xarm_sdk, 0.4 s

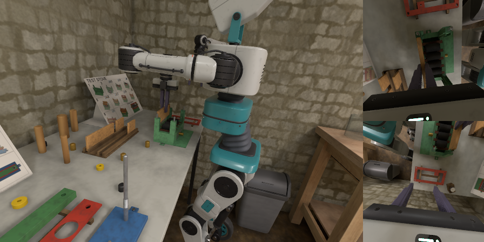R 320 -265 272, 0 0 -100, 98 21 0, 68. L 381 9 144, -1 0 -100, -98 -20 1, 11. Base. Camera -88 821 430, 38 -86 -34, -90 -43 10
right.set_servo_cartesian([319.8, -265.2, 272.4, -179.9, 0.1, 102.3])
right.set_gripper_position(453)
left.set_servo_cartesian([380.6, 8.7, 144.2, 179.6, 0.0, -78.3])
left.set_gripper_position(74)
base.move(0.0, 0.0, 0.0)

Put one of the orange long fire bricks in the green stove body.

right.set_servo_cartesian([319.5, -265.1, 272.6, -179.9, 0.1, 102.3])
left.set_servo_cartesian([379.8, 8.6, 115.0, 179.7, -0.2, -78.3])
left.set_gripper_position(0)
base.move(0.0, 0.1, 0.0)
